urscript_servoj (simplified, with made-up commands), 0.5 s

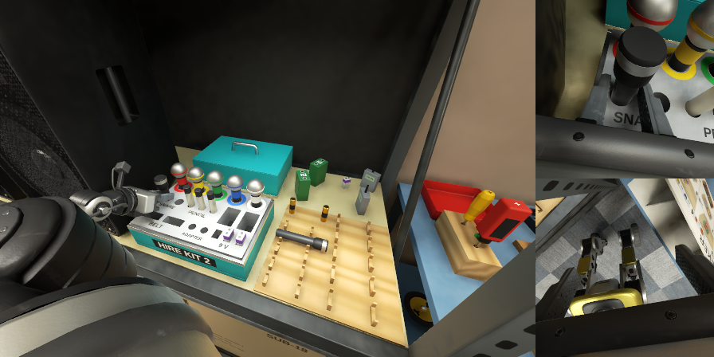R joints 117 48 -80 128 -57 101 -95, 281 -152 1166, 0 0 -100, 0 -100 0, 110. L joints 99 136 -125 107 -106 7 1, 242 634 929, 78 34 -53, 41 -91 0, 32. Torso joints 454. Base. Head 43 35. Camera 104 60 1344, 59 56 -58, 68 -73 0
right: servoj([2.0445, 0.8388, -1.4009, 2.2334, -0.9928, 1.7651, -1.6621])
right: rq_move(0)
left: servoj([1.7288, 2.3759, -2.1759, 1.8653, -1.8567, 0.1230, 0.0136])
left: rq_move(180)
set_torso([0.454])
set_base([0.000, 0.000, 0.0000])
set_head([0.7545, 0.6187])

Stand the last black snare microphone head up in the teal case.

right: servoj([2.0542, 0.8358, -1.3941, 2.2220, -0.9801, 1.7751, -1.6643])
left: servoj([1.5483, 2.4692, -2.0077, 2.0080, -1.7711, 0.1476, -0.0020])
left: rq_move(136)
set_torso([0.449])
set_base([0.000, 0.000, -0.0003])
